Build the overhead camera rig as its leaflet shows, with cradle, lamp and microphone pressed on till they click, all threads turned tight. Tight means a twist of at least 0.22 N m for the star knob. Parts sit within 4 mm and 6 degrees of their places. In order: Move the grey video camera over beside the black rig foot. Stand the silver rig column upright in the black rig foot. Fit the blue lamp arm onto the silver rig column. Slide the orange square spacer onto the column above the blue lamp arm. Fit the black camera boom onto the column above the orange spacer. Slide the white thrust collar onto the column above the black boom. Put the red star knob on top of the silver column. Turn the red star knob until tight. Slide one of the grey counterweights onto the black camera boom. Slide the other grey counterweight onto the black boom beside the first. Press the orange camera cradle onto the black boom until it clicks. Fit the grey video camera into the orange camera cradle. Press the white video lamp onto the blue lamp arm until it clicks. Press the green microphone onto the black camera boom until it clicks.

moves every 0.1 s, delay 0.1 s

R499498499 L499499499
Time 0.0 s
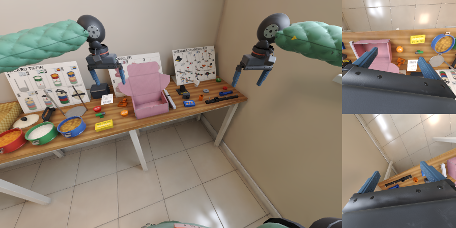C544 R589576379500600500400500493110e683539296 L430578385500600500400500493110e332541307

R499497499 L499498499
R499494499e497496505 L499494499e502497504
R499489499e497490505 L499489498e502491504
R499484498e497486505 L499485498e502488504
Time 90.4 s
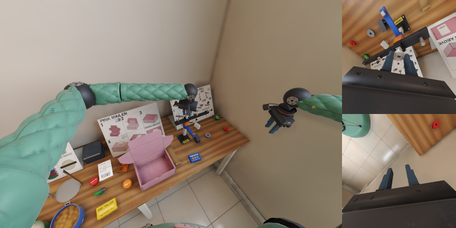C544 R638637362498600500508500600034e695554251 L529646402505598521405499530028e404576357

hold
hold
L499502499500500500500
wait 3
L499500499
L499499498
L500498498
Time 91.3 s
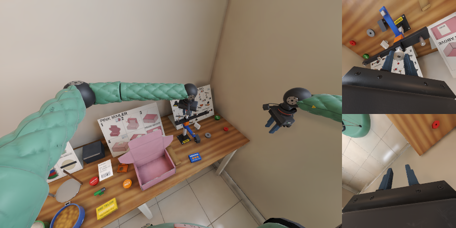C544 R638636362498600500508500600034e695554251 L529646403505598521405499530028e404575357

L500499498
L500501498
L499501498
L499500499
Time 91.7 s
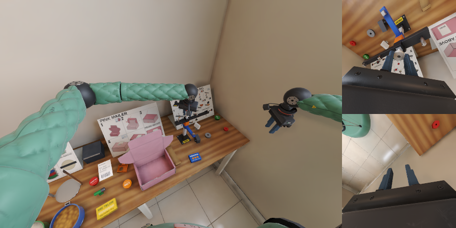C544 R638636362498600500508500600034e695554251 L529647402505598521405499530028e404575357

hold
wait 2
L499499498
L499500498
L498503499
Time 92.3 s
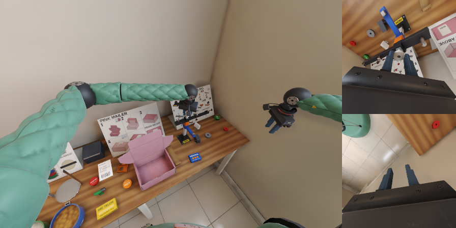C544 R638636362498600500508500600034e695554251 L529647402505598521405499530028e404575357

L499505499
L499507499
L499507499
L499505498
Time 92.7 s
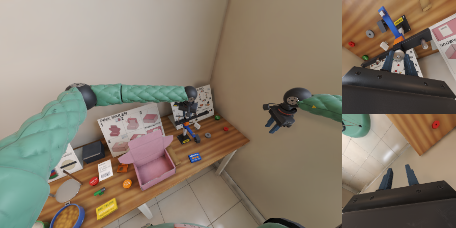C544 R638636362498600500508500600034e695554251 L529650402505598521405499530028e405577357

L499503498
L499501499
L499500499
hold
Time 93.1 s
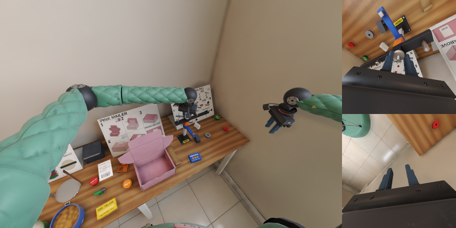C544 R638636362498600500508500600034e695554251 L529652402505598521405499530028e405578356

hold
hold
L499499499500500500518
hold
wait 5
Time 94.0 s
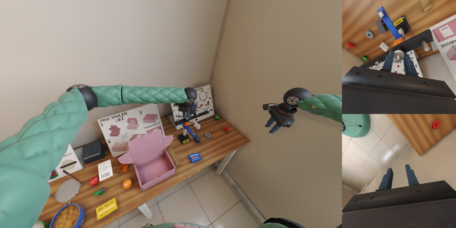C544 R638636362498600500508500600034e695554251 L529652402505598521405498530028e405578356

hold
hold
hold
R499500501 L499497498
R498503504 L499495498
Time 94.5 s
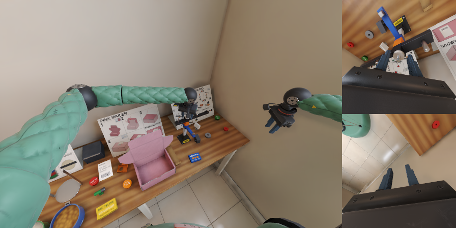C544 R638636362498600500508500600034e695554251 L529652402505598521405498530046e405578356

R495509510 L498491498
R494516517500501500524 L496487497
R492524526500502499500 L490483495
R489531534500502499500 L483480493499500500500e490489499
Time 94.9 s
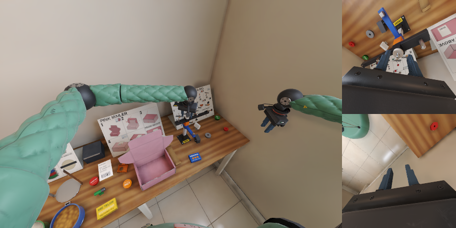C544 R636643368498600499509501600035e694556257 L528648401505598521405499530046e404577356

R487537540501502500500 L471479490497500500500e480487496
R487540543501503500500 L462480487496500501500
R486542545501503499500 L450483484496500501500
R486541544501502499500e476522557 L444487482495500501500
